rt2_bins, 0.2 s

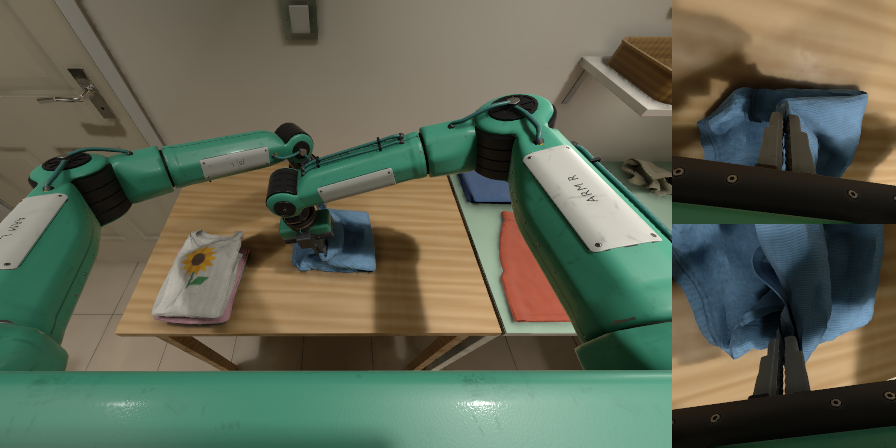R 488 39 82, 0 -26 -97, 0 -97 26, 4. L 636 41 81, -1 -26 -97, 0 -97 26, 4. Base. Head 0 53. Camera 131 1 659, 60 0 -80, 0 -100 0

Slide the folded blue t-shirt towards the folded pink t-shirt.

0 128 141 114 118 129 129 243 128 140 113 117 128 128 249 128 128 128 128 128
